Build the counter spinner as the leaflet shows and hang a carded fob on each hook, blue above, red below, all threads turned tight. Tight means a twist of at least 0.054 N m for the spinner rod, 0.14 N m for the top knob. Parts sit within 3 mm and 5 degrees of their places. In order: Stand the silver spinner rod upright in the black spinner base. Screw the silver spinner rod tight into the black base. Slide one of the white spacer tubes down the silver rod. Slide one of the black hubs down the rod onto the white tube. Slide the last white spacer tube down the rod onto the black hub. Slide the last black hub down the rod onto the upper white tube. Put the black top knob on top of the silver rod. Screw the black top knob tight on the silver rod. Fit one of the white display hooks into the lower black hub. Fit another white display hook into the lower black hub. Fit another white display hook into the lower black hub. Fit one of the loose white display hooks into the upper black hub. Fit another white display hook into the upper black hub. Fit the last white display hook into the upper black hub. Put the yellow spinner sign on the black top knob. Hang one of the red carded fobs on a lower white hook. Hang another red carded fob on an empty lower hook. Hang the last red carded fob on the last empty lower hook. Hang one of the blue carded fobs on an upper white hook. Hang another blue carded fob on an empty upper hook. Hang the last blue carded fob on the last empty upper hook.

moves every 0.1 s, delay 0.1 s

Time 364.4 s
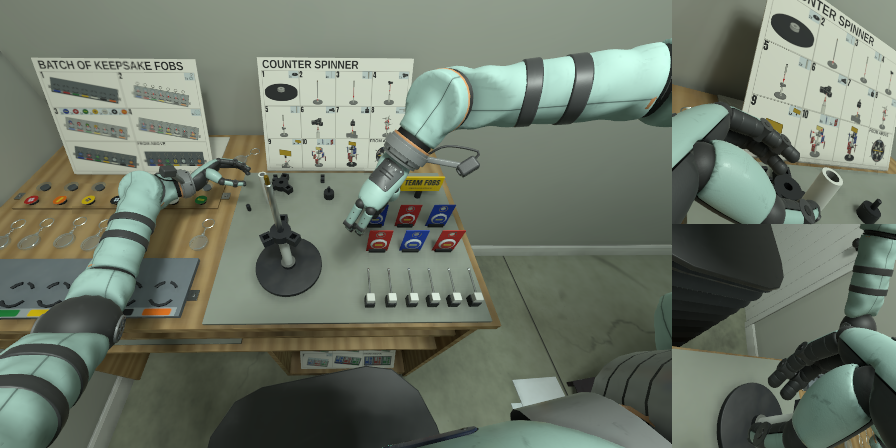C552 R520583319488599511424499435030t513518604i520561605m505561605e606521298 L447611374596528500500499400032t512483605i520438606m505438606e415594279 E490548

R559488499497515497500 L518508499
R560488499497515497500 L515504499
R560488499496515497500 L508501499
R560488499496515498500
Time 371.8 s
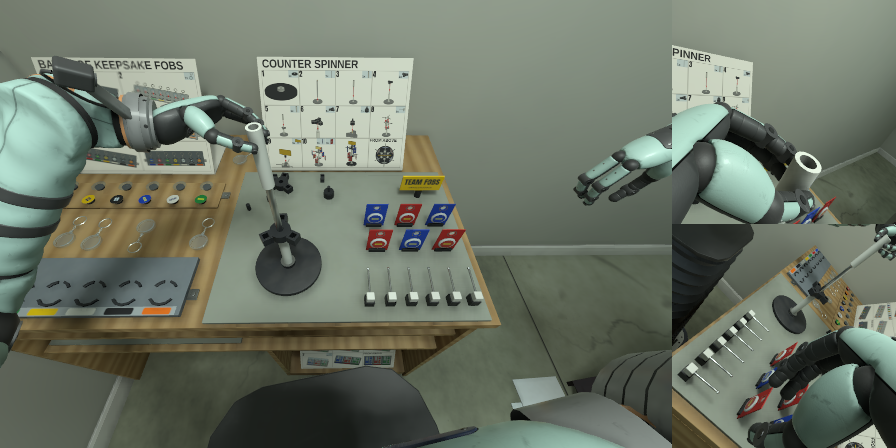C552 R600568319500600500400500499030t513518604i520561605m505561605e628524250 L474552325588534468467498406014t512475604i520450605m506447605e390584270 E490548

L499536498e507525485
L499538499e508524484
L499536499e508522485
L499532498e507518486
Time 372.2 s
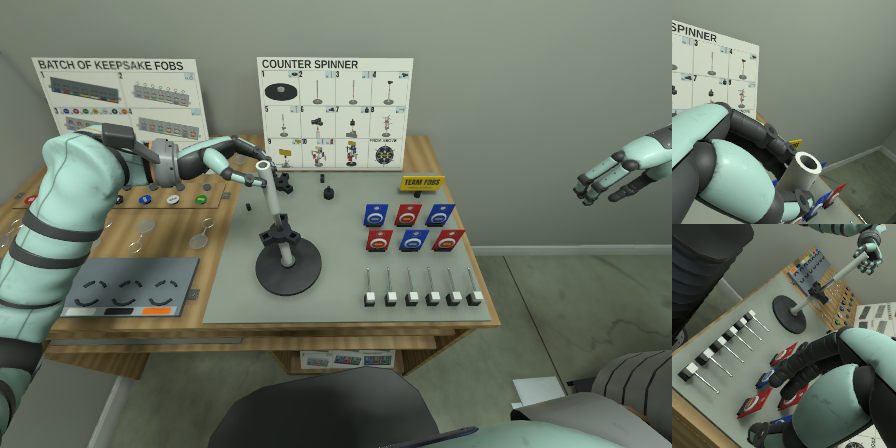C552 R600568319500600500400500499030t513518604i520561605m505561605e628524250 L474569325589534468467498406014t512475604i520450605m506447605e394595263 E490548

L499523498e506513490
L499513498
L499506499
hold
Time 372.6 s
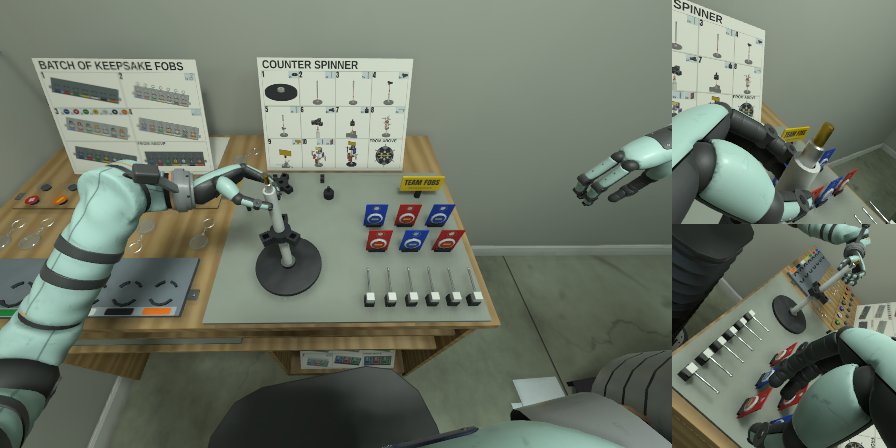C552 R599569319500600500400500499030t513518604i520561605m505561605e628524250 L474578325588534468467498406013t512474604i520450605m506447605e395599260 E490548

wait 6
Lt501495499i499503499m500503499
Lt500501500i500501500m500501500
Li500499500m500499500
Lt500501500i500498500m500498500
Lt500502500i500498500m500497500
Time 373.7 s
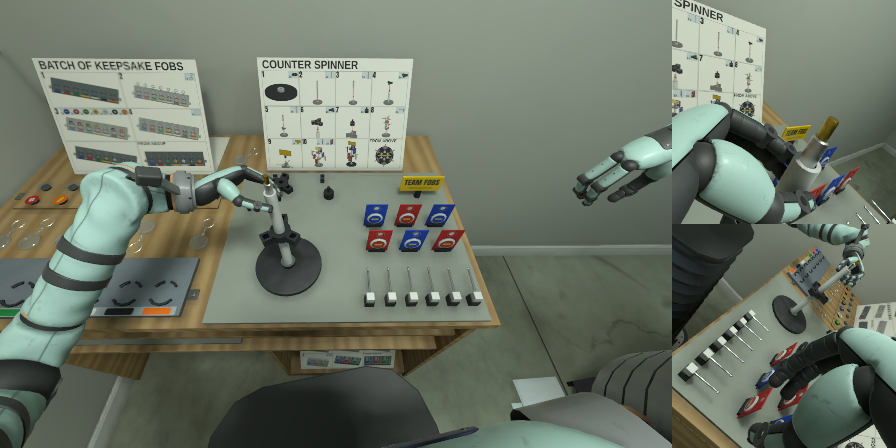C552 R599569319500600500400500499030t513518604i520561605m505561605e628524250 L474578325588534468467498406017t512476604i520448606m506445605e395599260 E490548

Lt500503500i500497500m500497500
L499499499t500506500i500491500m500494500
Lt500504500i500492500m500496500
Lm500497500
hold
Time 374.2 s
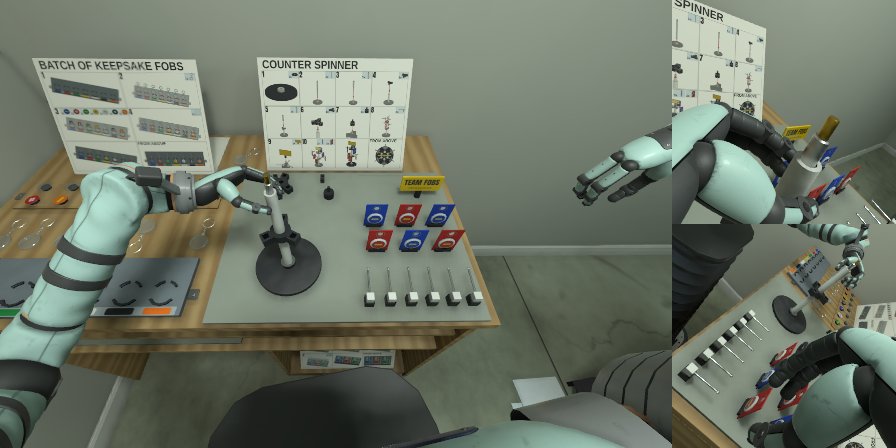C552 R600568319500600500400500499030t513518604i520561605m505561605e628524250 L474579325588534468467498406028t512481604i520440606m506440605e395599260 E490548

hold
hold
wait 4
L493496500
L484492504
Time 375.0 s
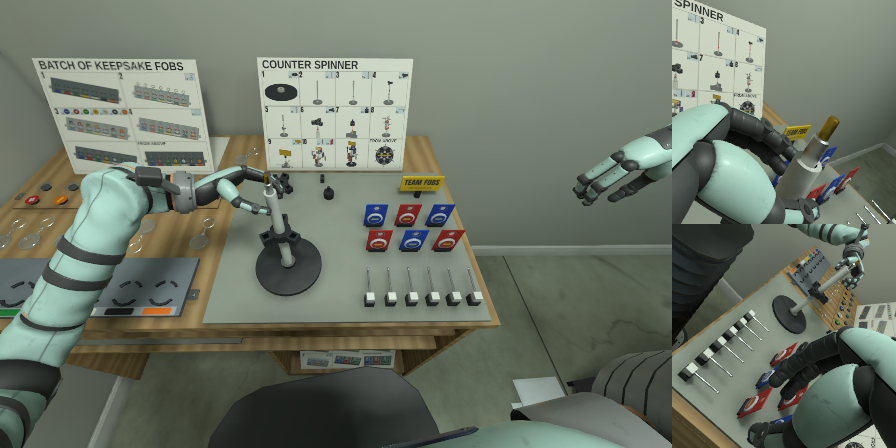C552 R599569319500600500400500499030t513518604i520561605m505561605e628524250 L472578325588534468467498406029t512482604i520439606m506440605e395599260 E490548

L481496512502501504500
L485505523505504512500
L492514532508506519500
L499522538511508525500
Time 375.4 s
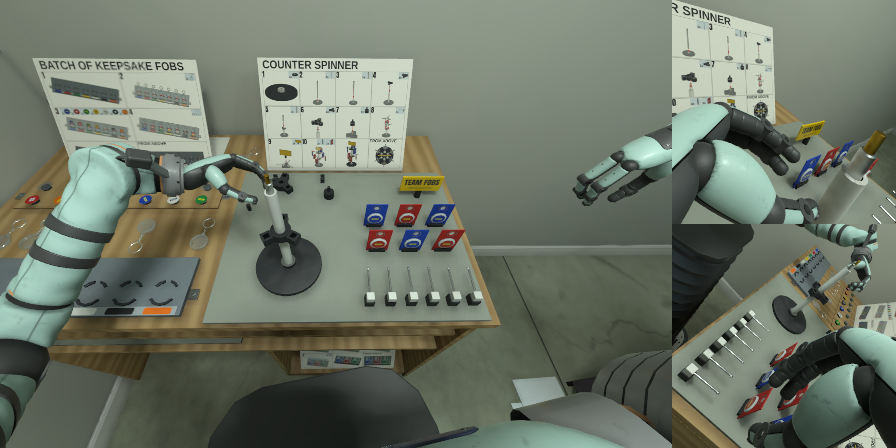C552 R600568319500600500400500499030t513518604i520561605m505561605e628524250 L467581335580550466462499408029t512482604i520439606m506440605e394591268 E490548

L503526540513508528500
L504527540514508528500
L504527540515508527500
L504528540517508527500
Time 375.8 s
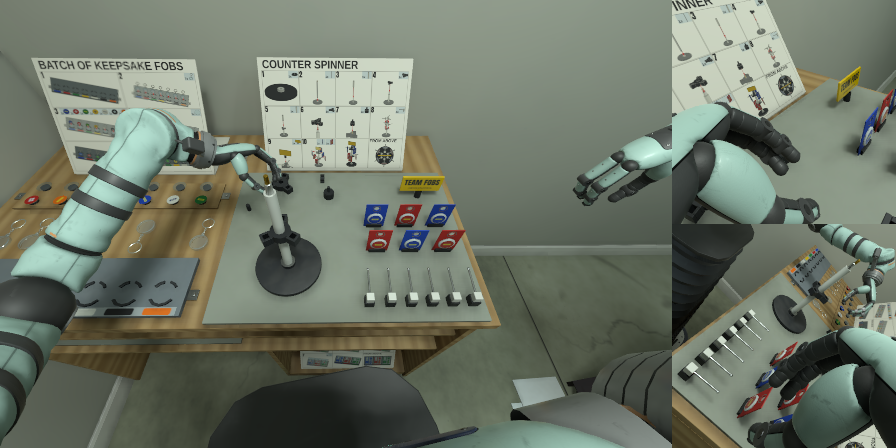C552 R600569319500600500400500499030t513518604i520561605m505561605e628524250 L467595353549582471450499414029t512482604i520439606m506440605e404581283 E490548

L504529540518508527500
L504529539519508527500
L505529538519508525500
L505528537520508524500
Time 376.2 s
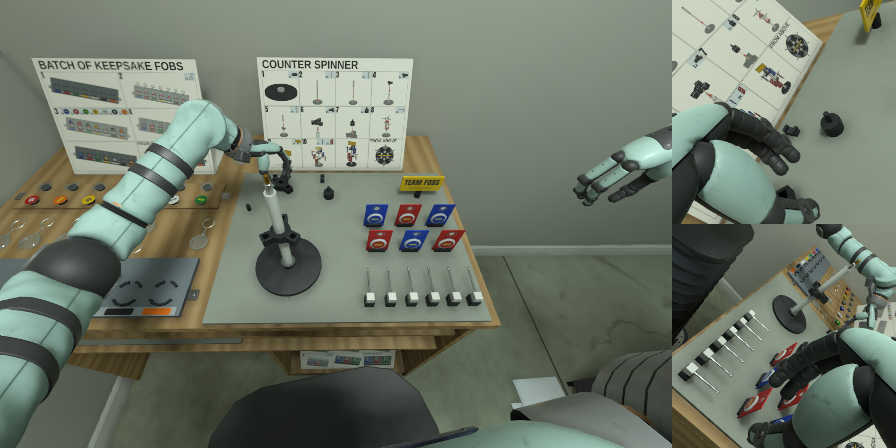C552 R599568319500600500400500499030t513518604i520561605m505561605e628524250 L468609372511599491439499421029t512482604i520439606m506440605e418576292 E490548

L503524531518507520500
L502517522514506515500
L501509513509503509500
L500503504
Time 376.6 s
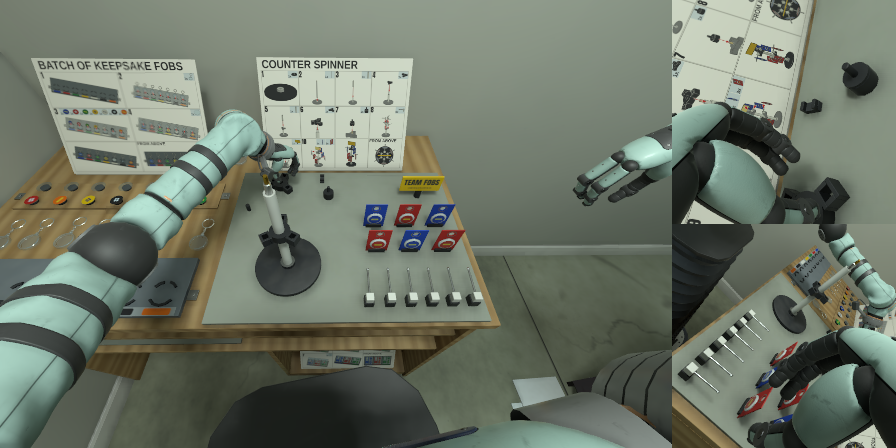C552 R599569319500600500400500499030t513518604i520561605m505561605e628524250 L468617383488599510433499426029t512482604i520439606m506440605e428574295 E490548

L500500500502500501500
hold
L500498498
hold
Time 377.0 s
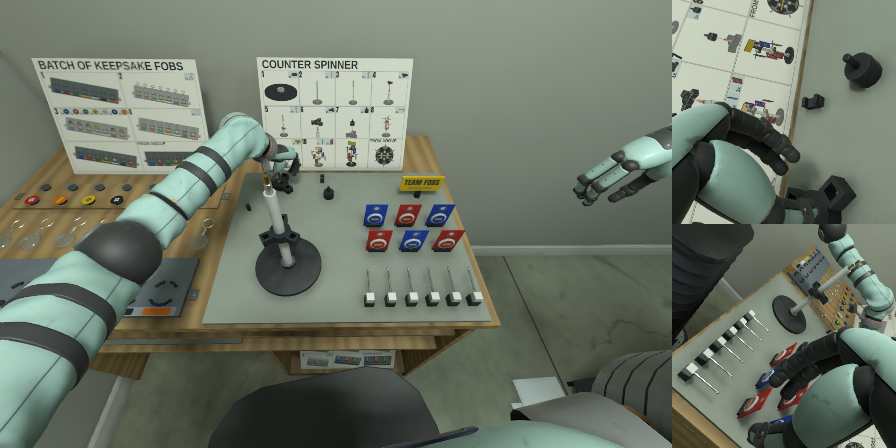C552 R599568319500600500400500499030t513518604i520561605m505561605e628524250 L468618384487598512432500426029t512482604i520439606m506440605e428574295 E490548

hold
L499506499
L499514500
L499518500
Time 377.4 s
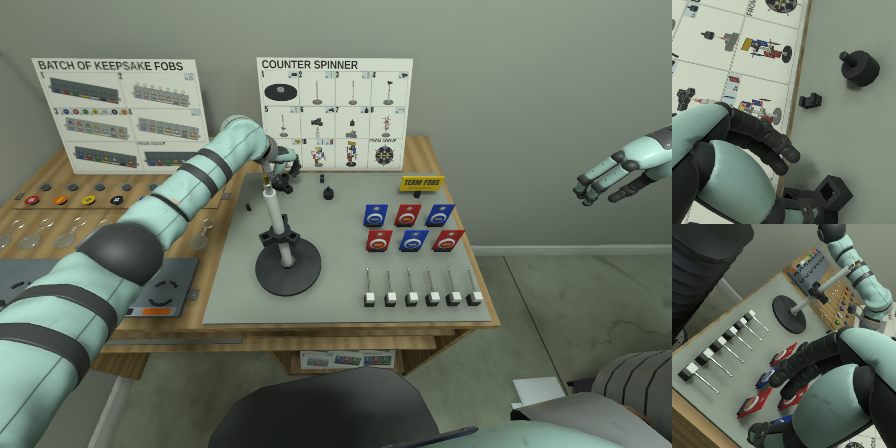C552 R599568319500600500400500499030t513518604i520561605m505561605e628524250 L468621384487599512432500426029t512482604i520439606m506440605e430575295 E490548

L498518499
L499517499
L499515499500500499500
L499508498
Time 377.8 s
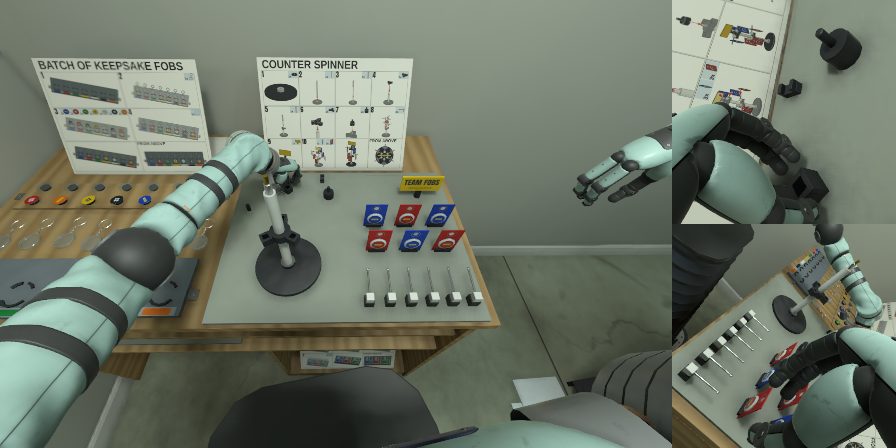C552 R599568319500600500400500499030t513518604i520561605m505561605e628524250 L468629384488599511432500426029t512482604i520439606m506440605e433577295 E490548

L499501498
hold
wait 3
L500498498
L500497498
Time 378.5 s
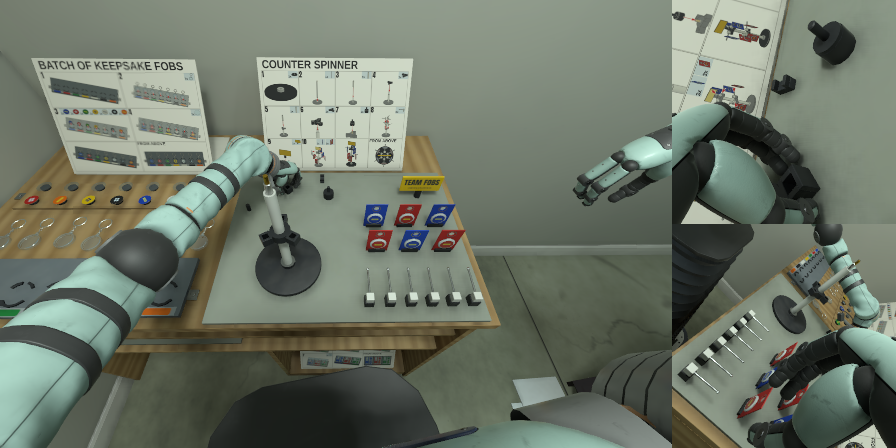C552 R599568319500600500400500499030t513518604i520561605m505561605e628524250 L468630384488599511432500426029t512482604i520439606m506440605e433577295 E490548

hold
hold
hold
Lt500495500i500507500m500505500
L499499498
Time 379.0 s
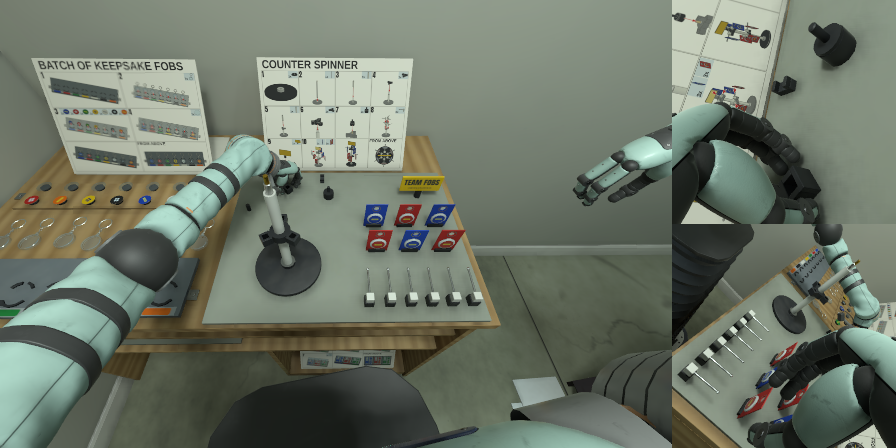C552 R599568319500600500400500499030t513518604i520561605m505561605e628524250 L468630384488599511432500426028t512481604i520440606m506440605e433577295 E490548

Lt500495500i500507500m500505500
Lt500496500i500507499m500505500
Lt500496500i500507499m500505500
Lt500501500i499502500m500505500
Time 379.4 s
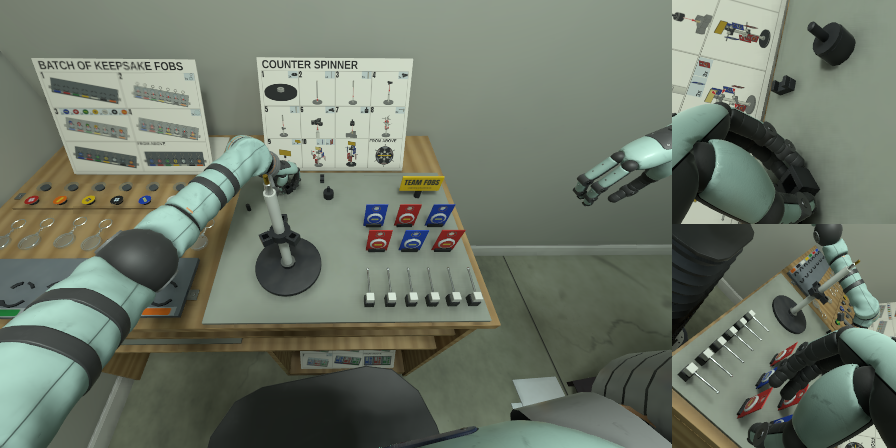C552 R599568319500600500400500499030t513518604i520561605m505561605e628524250 L468630384488599511432500426017t512477605i521448606m506447605e433577295 E490548

Lt500498500i499502500m500501500
Lt501491498i499504499m499502499
Lt502485496i499506498m499504498
L499497498t502483495i499508497m499506497
